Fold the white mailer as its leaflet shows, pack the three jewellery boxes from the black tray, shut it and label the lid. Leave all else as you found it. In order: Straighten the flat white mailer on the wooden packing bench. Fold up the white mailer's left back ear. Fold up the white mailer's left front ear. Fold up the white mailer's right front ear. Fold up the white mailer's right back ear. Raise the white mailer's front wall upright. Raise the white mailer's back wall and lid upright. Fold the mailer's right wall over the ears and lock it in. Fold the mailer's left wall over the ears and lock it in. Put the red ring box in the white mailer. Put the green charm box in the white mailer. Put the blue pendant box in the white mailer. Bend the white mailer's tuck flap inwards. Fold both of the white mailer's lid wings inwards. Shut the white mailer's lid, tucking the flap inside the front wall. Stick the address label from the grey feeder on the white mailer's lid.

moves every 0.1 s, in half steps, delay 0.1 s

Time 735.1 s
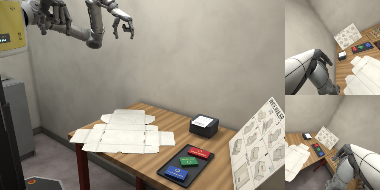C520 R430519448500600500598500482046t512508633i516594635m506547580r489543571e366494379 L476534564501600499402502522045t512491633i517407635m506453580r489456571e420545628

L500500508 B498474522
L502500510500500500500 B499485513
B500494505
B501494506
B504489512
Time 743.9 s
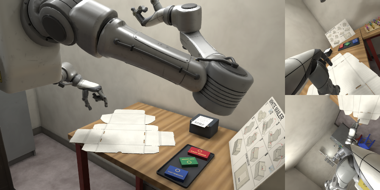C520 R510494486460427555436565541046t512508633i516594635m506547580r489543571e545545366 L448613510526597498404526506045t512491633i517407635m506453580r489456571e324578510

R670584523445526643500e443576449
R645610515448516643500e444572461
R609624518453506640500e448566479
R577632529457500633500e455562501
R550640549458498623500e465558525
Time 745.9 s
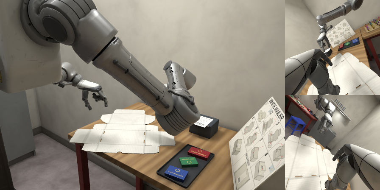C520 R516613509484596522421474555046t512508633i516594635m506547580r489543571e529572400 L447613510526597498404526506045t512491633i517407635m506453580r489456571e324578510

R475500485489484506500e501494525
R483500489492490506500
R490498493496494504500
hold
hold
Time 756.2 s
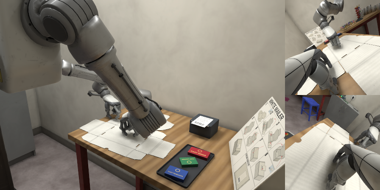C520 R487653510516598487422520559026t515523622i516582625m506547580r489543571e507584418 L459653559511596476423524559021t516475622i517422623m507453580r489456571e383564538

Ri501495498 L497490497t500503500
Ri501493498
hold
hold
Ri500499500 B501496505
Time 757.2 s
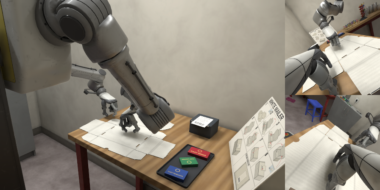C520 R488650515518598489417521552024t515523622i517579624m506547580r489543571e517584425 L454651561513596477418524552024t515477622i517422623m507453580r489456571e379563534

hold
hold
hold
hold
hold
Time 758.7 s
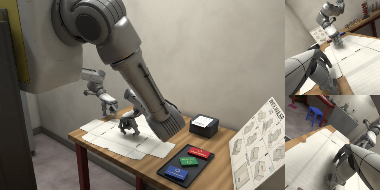C520 R486652507507600497414507551024t515523622i517579624m506547580r489543571e523588414 L456650557513597478417523550024t515477622i517422623m507453580r489456571e376564531

R495522485503502506500 L500500500500500500500
R500522497
R501520499
R501520496
hold
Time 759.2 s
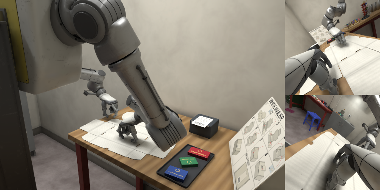C520 R484656502499600501415499552024t515522621i517578622m506547580r489543571e522589407 L456650556514597478417523551024t515477622i517422623m507453580r489456571e377564531

Rt500505501i500497501m500500499r500500499
Rt500509500i501492499m500500496r500500497
Rt501512499i502489498
Rt500511499m500500497r500500497
Rt500505501i500498501m500500497r500500497
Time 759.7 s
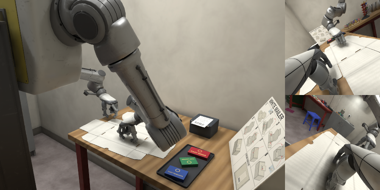C520 R485656502499600501415499552017t516527619i518572620m506547577r489543569e522589407 L456650556514597478417523551024t515477622i517422623m507453580r489456571e377564531

Rt499500502i499503502m501500497r500500497 L499498499
Rt499498503i499505503m501500497r500500497
Rt499497503i499506503m500500497r500501497 L500498500
Rt499496503i499507504
Ri499508504m500500501r500501500
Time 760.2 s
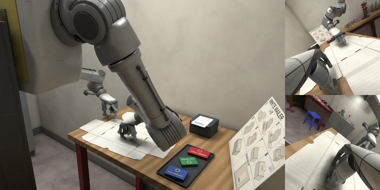C520 R485656502500600501415499552012t516529619i519569620m507547572r489544564e522589407 L456650556514597478417523551024t515477622i517422623m507453580r489456571e377564531

R498514496t499495503m500500503r500500502 L500506497
R498516496m500500504r500500504 L504522496
R498518496i498509503m500500503 L508526494
Rt499495503m500500503r500500503 L513512493
L514502491
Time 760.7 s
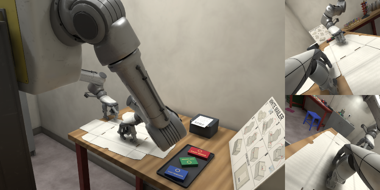C520 R485656502499600501415499552013t516529619i519569620m507547575r489544567e522589407 L457654556514596478417524550024t515477622i517422623m507453580r489456571e381566529

Rm500500502r500499502 L514500491
L513488493
Rt499495503 L513468493t500498500
Rm500500501 L515452490t501495500
Rt499495503 L525444482t501493499e476480516
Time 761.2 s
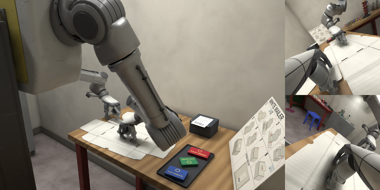C520 R485656502499600501415499552015t516528619i518571620m507547578r489543569e522589407 L460650554513597478417523550029t514482623i517422623m507453580r489456571e378565530

Rr500500501 L537446475501500496500t501492499e481482515
L550454467505498491500t502490499
L558472461510496490500t502489499
L564496456511496488500t502489500
L562522457507498490500t501493501
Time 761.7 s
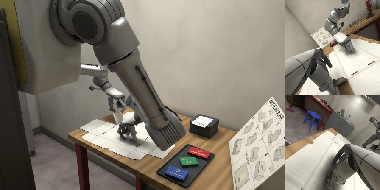C520 R484656502500600501415499552015t516528619i518571620m507547578r489543570e522589408 L472638548519597485417524550020t516474620i517422623m507453580r489456571e374563532

L558536461t500498502
L549544469t500500501
L540556475t500502501
L528548482t499503501
L511522491t499504500
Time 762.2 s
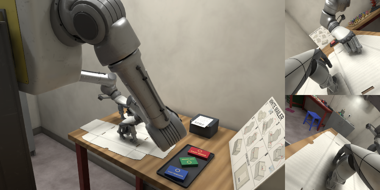C520 R485656502499600501415499552015t516528619i518572620m507547578r489543570e522590407 L485649540522597486417526550018t516472622i517422623m507453580r489456571e385570526

L493488502e492490509
L478456512t499504500e463478525
L465432522e446470531
L454428525e439468530
L441438522
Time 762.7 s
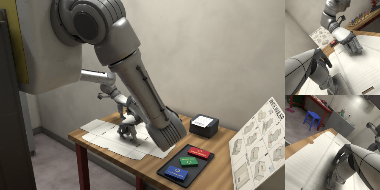C520 R485656502499600501415499552015t516528619i518572620m507547578r489543570e522589407 L482644541522597487417525550023t515477622i517422623m507453580r489456571e380567529

L425460512
L414482501
L406498492
L410510476
L417518460e426496480
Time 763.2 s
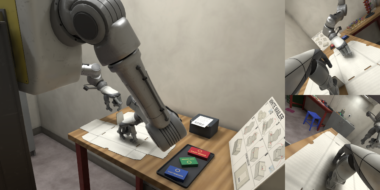C520 R485656502499600501415499552015t516528619i518572620m507547578r489543570e522589407 L461634544522597487417526550024t515477622i517422623m507453580r489456571e357561531

L425522449e431496477
L430526440e434500471
L437530435497502503500e445504471
L444532434495502506500e457506473
L451536429490502507500e468508476
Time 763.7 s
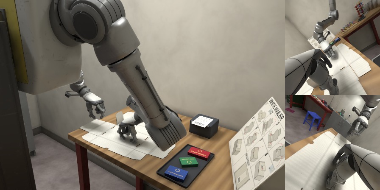C520 R485656502499600501415499552015t516528619i518572620m507547578r489543570e522589407 L441641529522597486417525550024t515477622i517422623m507453580r489456571e338561523

L457540426489504509500
L468542437490504510500
L483546459493502507500
L499536477
L508516486499502501500
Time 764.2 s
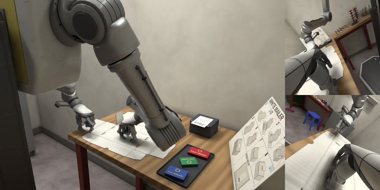C520 R485656502499600501415499552015t516528619i518572620m507547578r489543570e522589408 L430652513514597479417523550024t515477622i517422623m507453580r489456571e333565517

L512504490
L517500491
L514488491
L513470493t500497500
L517452491t501494499
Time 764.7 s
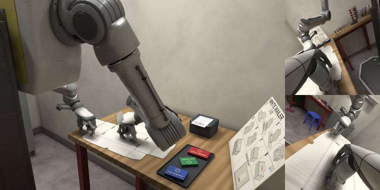C520 R485656502500600501415499552015t516528619i518572620m507547578r489543570e522589408 L432654510513597478417523551028t514482623i517422623m507453580r489456571e335567517

L528444485t501492499
L540446478501498496500t502490499
L551454472505498491500t502488499
L561472464511498488500t502486499
L569496458512498487500t502486500
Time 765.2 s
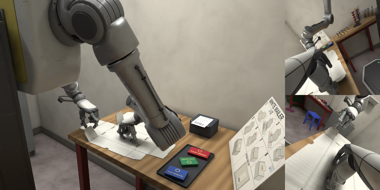C520 R484656502500600501415499552016t516527619i518572620m507547578r489543570e522589408 L439640506515597481416523550030t514483621i517422623m507453580r489456571e333563519

L567522458507498490500
L560538463t500500502
L550544467t500502501
L539556473t499503501
L528546482t499504501
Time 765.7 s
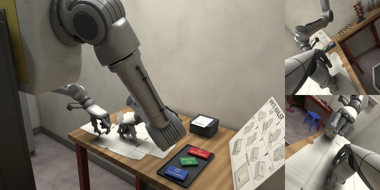C520 R485656502499600501415499552016t516528619i518572620m507547578r489543570e522590408 L457647495521597486417525550017t516471622i517422623m507453580r489456571e346577512

L513522493t499504501
L494488503t499504500
L476454513
L461432524501500499500t499503500
L451426528
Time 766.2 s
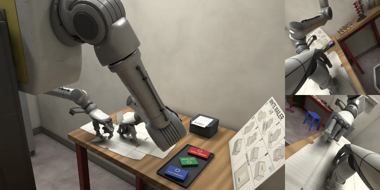C520 R485656502499600501415499552016t516528619i518572620m507547578r489543570e522589408 L456645496522597487417525550023t515476622i517422623m507453580r489456571e342574513

L453440524508498497500
L464462515521496492500
L473478508528494488500
L479488502531494488500
L483494501532492489500
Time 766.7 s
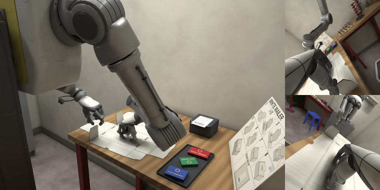C520 R485656502499600501415499552016t516528619i518572620m507547578r489543570e522589408 L446633502529596504417523551024t515478622i517422623m507453580r489456571e327570507

L486496500534492488500
L486496500534494488500
L486496500534494488500
L486498500534492488500
L486498500532492486500
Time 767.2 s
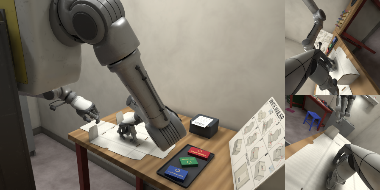C520 R484656502499600501415499552016t516528619i518572620m507547578r489543570e522589408 L442632503537588531416517552024t515478622i517422623m507453580r489456571e320576490

L487498499525494491500
hold
L500500500504498498500
hold
hold
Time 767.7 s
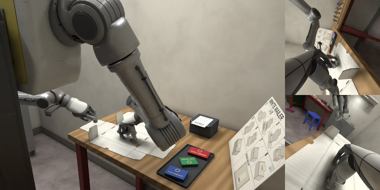C520 R484656502499600501415499552016t516528619i518572620m507547578r489543570e522589408 L440631504541578547415514551024t515478622i517422623m507453580r489456571e316580476

R505480491t499496502 L517500505489502509500
R511444483502500504500t499495502i499507503m500500501 L534500510477504519500
R524438462506500511500t499496501i499504501m500500502r500500501 L541498511472504521500
R539456435510500515500 L540500507472504521500
R547472418512500519500e535480404 L538502506471504522500
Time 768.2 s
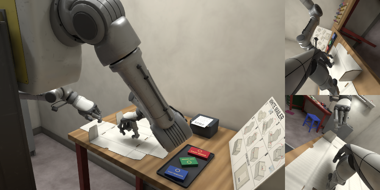C520 R488647497495600503415494552025t515522622i517579623m507547580r489543571e529587396 L447632507532589533415512551024t515478622i517422623m507453580r489456571e327580494

R548480414511498521500i500501500e531476406 L541504509471504522500
R547494415506498520500 L546514513474504522500
R544510418501498517500 L550522517477504522500
R536532427491496516500 L550530520479502519500
R528546438483496512500 L549536518484502517500
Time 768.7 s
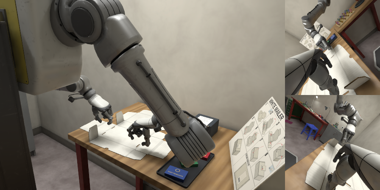C520 R499644476479597510417477550026t515521622i517581623m507547580r489543571e535581377 L457636508514598511415507552024t515478622i517422623m507453580r489456571e344577511

R516532463487498505500 L544546517488502516500
L539554514490500513500
R497498497 L522562509
L506564503499500501500
L499550499
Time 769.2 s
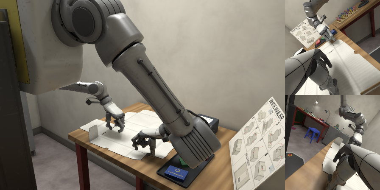C520 R503651468474597502417477551026t515521622i517581623m507547580r489543571e537579375 L468650512501600499415501552024t515478622i517422623m507453580r489456571e363578516

L496530499
L496520499t500499501
L496520499
Lt500497501i500501501
Lt500493500i500505500m500500497r500500497
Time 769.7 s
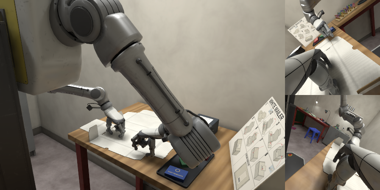C520 R503650467474597502417477551026t515521622i517581623m507547580r489543571e537579375 L468656512501600499414501552025t515479621i517422622m507453580r489456571e366580515

Lt500488500i501510499
Lt501486499i502512498m500500496r500500497
Lt500489500i501509499m500500497r500500497
R497500500 Lt499497501i500501501m500500497r500500497
Lt499501503i499496503m500500497r500500497
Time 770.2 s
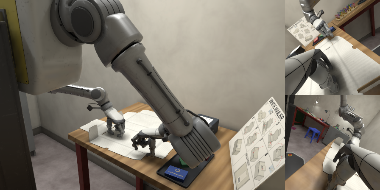C520 R503651468474597502417477551026t515521622i517581623m507547580r489543571e537579375 L468656513501600499415501552010t517469619i519432619m507453575r489456567e366580515

Lt499504503i499494503m500500497r500499497
Lt499505503i499493503m500500497r500499497
Li498492503m500499498r500499499
R499508501t500501500i500499500 Lt498506503i498491504m500499501r500500501
R496524502t500505499i500495499m500500499r500500499 Lm500500503r500500503
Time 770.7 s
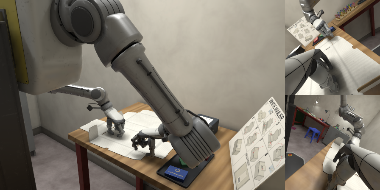C520 R503651468474597502417477551026t515521622i517581623m507547580r489543571e536580375 L468656513501600500415501552011t517469619i519431620m507453571r489455563e366580515

R490524505t500501500i500499500m499500500r500500501 Lt498506503m500500504r500501503
R486512506t500503500i500497500m500500499r500500501 Li498491504m500500504r500501503
R485502508t500499501i500501501m500500501 Lm500500503r500500503
R483500509 Lt498507503m500500502r500500502
R485490508 Lm500500502r500500502
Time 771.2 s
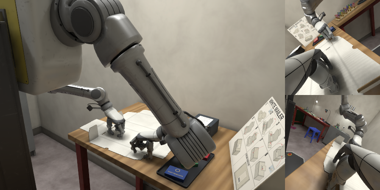C520 R500655469474597502417477551022t515524622i517577623m507547580r489543572e534582377 L468656513501600499415501552012t517470619i518431620m507453576r489456567e366580515

R487472507
R482454510
R474444516t501505499 Lm500500501
R462446522503500500500t502508499
R450454530510502498500t502511498
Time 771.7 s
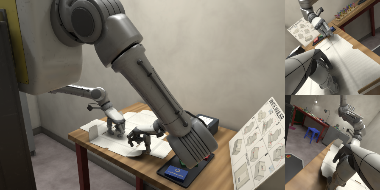C520 R497646471475597502417477551031t514515623i517578624m507547581r489543572e536581377 L469656512501600499415501552013t516471619i518430620m507453578r489456569e366580515

R439470536516502498500t503514499
R429494538516502498500t503515499
R429522538511502500500t502511501 Lr500500501
R436544533
R447548530504500501500t500498502e450532527
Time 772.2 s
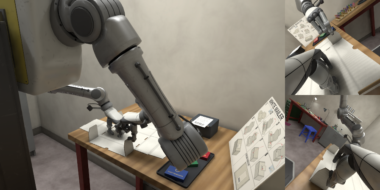C520 R482641480479597512417476550017t516530620i517579624m507547581r489543572e529586380 L469656512501600499415502552014t516471619i518429620m507453578r489456570e366580515

R457554523t499497502 Le501508487
R471546514t499496502
R486522506t499496501
R503488497t499496501
R519458488t499496501
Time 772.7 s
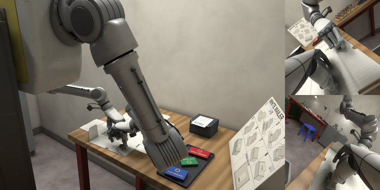C520 R473652486478597513417474550020t516526622i517579624m507547581r489543572e520592386 L469656512501600499415502552014t516471619i518429620m507453578r489456570e366580514

R535434478
R543428472
R557440477t500500499
R573462486
R586482499e545468499
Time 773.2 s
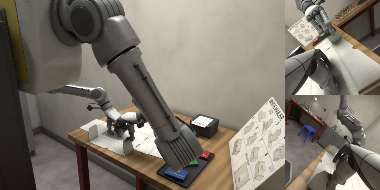C520 R483637481478597514417474550024t515522623i517579624m507547581r489543572e529585379 L469656512501600499415502552014t516471619i518429620m507453578r489456570e366580514

R591496509
R590508521
R585514538
R574520550
R568522559
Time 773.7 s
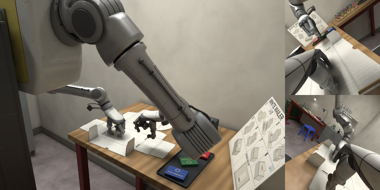C520 R507637485478596514417474550024t515523622i517579624m507547581r489543572e540578383 L469656512501600499415501552014t516471619i518429620m507453578r489456570e366580514

R563526565497500500500
R557532568493498502500
R552536571489498500500
R548540575487498502500
R534542563487498502500
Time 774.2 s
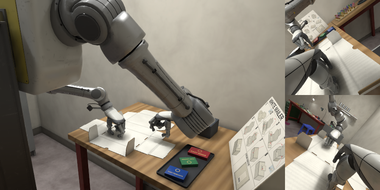C520 R524645503475597509417474550024t515523622i517579624m507547581r489543572e541576409 L469656512501600499415501552014t516471619i518429620m507453578r489456570e366580514

R518544542492498500500
R502536521
R490516510497500497500
R486504506
R485502508
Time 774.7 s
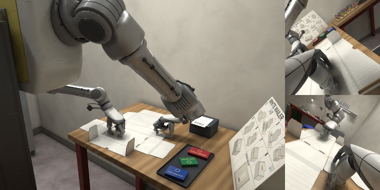C520 R528654513473596502417476550024t515523622i517579624m507547581r489543572e535572432 L469656512501600499415502552014t516471619i518429620m507453578r489456570e366580514

R486490506
R486472506
R483454509t501505500
R474444514
R460446520506500500500t502509500
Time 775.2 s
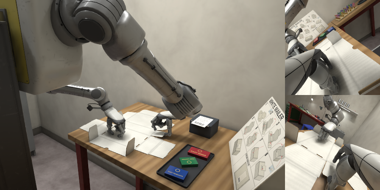C520 R525648515475597501417477551030t514516623i517579624m507547581r489543572e537572428 L469656513501600499415501552014t516472619i518429620m507453578r489456570e366580514

R447454527510502498500t502510499
R439474530513504498500t502512499
R429496535516504498500t502513499
R429522535513502498500t502510501
R436546530
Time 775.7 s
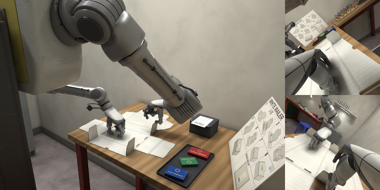C520 R511639524479597511417476550017t516529620i517579624m507547581r489543572e533577426 L468656512501600499415501552015t516473619i518429620m507453578r489456570e366580514

R449550528t500500502
R458556521t500498501
R471546514t499496501
R487522507t499495500
R506486497t499496500
